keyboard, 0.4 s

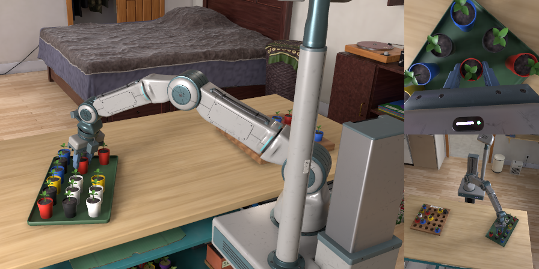R -383 736 1423, -26 94 21, 65 1 76, 41. Base. Camera 779, 1 40 92, 100 -3 0

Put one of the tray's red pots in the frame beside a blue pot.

> r26 x10
